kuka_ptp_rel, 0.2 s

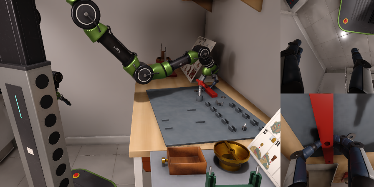R joints 43 34 74 1 -68 -163, 586 -645 909, 17 12 -98, -57 82 1, 26, tips 0 -22 144, 12 21 146, -12 21 147. L joints 0 -43 129 0 -109 0, 192 219 746, 30 0 -95, -95 0 -30, 126, tips 0 75 145, 12 -74 147, -12 -74 147. Torso joints 601. Base. Camera -629 -921 1339, 80 49 -36, 51 -86 -4

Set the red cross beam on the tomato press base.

R: PTP_REL {A1 -0.01, A2 0.20, A3 0.95, A4 -0.02, A5 -1.11, A6 0.02}
R: GRIP(10.5)
R: SET_thumb({thumb_x 0.0, thumb_y 4.9, thumb_z -3.4})
R: SET_index({index_x 0.0, index_y -3.7, index_z -2.2})
R: SET_middle({middle_x 0.0, middle_y -3.8, middle_z -2.3})
L: PTP_REL {A1 0.21, A2 -0.06, A3 -0.01, A4 -0.06, A5 0.09, A6 -0.23}
